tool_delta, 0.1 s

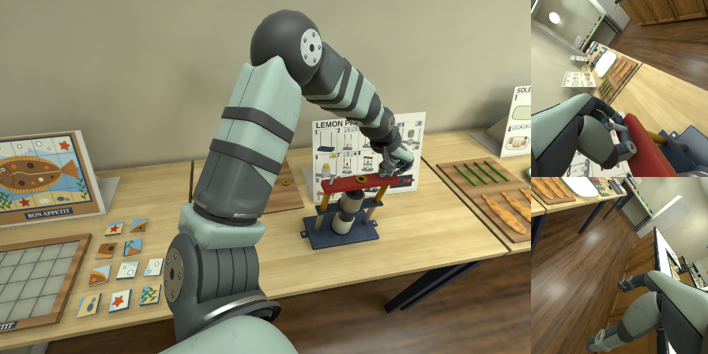R 447 370 -117, 0 100 0, 100 0 0, 81, tips 13 -8 103, 20 86 105, 5 88 106, -9 34 55. L 340 452 436, 3 100 2, -98 3 -17, 5, tips 15 -25 91, 16 -48 92, 6 -37 57, -8 -35 50. Base. Head 65 46. Camera 1553, 0 72 69, 100 0 0

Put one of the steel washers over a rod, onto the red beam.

R500500500t500500500i500502500m500500500r500500500 L500500502500500500497t500499500i500501500m500500500r500500500 B500500500
